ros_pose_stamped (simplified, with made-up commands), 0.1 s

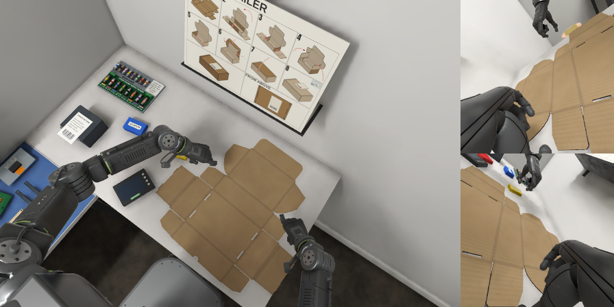R 546 -183 74, 6 11 -99, 53 84 12, 33, tips 14 6 102, 13 67 91, 5 37 62, -8 34 56, -18 33 50. L 559 181 75, 6 -11 -99, -46 88 -12, 28, tips 13 -11 91, 13 -67 92, 5 -37 63, -9 -34 56, -18 -33 50. Base. Camera 325 -120 1112, 29 23 -93, 61 -79 0
right_pose: {position: {x: 0.5461, y: -0.1832, z: 0.0743}, orientation: {x: 0.276, y: 0.959, z: 0.060, w: 0.016}}
right_gripper: {position: 0.0330}
right_thumb: {thumb_x: 0.0137, thumb_y: 0.0060, thumb_z: 0.1019}
right_index: {index_x: 0.0131, index_y: 0.0667, index_z: 0.0913}
right_middle: {middle_x: 0.0048, middle_y: 0.0366, middle_z: 0.0624}
right_ring: {ring_x: -0.0082, ring_y: 0.0339, ring_z: 0.0556}
right_little: {little_x: -0.0183, little_y: 0.0332, little_z: 0.0502}
left_pose: {position: {x: 0.5592, y: 0.1807, z: 0.0746}, orientation: {x: -0.240, y: 0.969, z: -0.060, w: 0.014}}
left_gripper: {position: 0.0280}
left_thumb: {thumb_x: 0.0131, thumb_y: -0.0112, thumb_z: 0.0912}
left_index: {index_x: 0.0131, index_y: -0.0672, index_z: 0.0916}
left_middle: {middle_x: 0.0050, middle_y: -0.0365, middle_z: 0.0625}
left_ring: {ring_x: -0.0085, ring_y: -0.0339, ring_z: 0.0556}
left_little: {little_x: -0.0180, little_y: -0.0329, little_z: 0.0503}
base: {forward: 0.0000, left: 0.0000, turn_left: 0.000}

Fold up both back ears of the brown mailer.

right_pose: {position: {x: 0.5465, y: -0.1833, z: 0.0675}, orientation: {x: 0.276, y: 0.959, z: 0.059, w: 0.017}}
right_gripper: {position: 0.0306}
right_thumb: {thumb_x: 0.0132, thumb_y: 0.0102, thumb_z: 0.0917}
right_index: {index_x: 0.0135, index_y: 0.0656, index_z: 0.0914}
right_middle: {middle_x: 0.0048, middle_y: 0.0365, middle_z: 0.0623}
right_ring: {ring_x: -0.0085, ring_y: 0.0333, ring_z: 0.0557}
right_little: {little_x: -0.0182, little_y: 0.0332, little_z: 0.0501}
left_pose: {position: {x: 0.5592, y: 0.1804, z: 0.0678}, orientation: {x: -0.240, y: 0.969, z: -0.060, w: 0.015}}
left_gripper: {position: 0.0259}
left_thumb: {thumb_x: 0.0132, thumb_y: -0.0129, thumb_z: 0.0903}
left_index: {index_x: 0.0136, index_y: -0.0626, index_z: 0.0906}
left_middle: {middle_x: 0.0048, middle_y: -0.0366, middle_z: 0.0625}
left_ring: {ring_x: -0.0086, ring_y: -0.0341, ring_z: 0.0555}
left_little: {little_x: -0.0179, little_y: -0.0329, little_z: 0.0497}
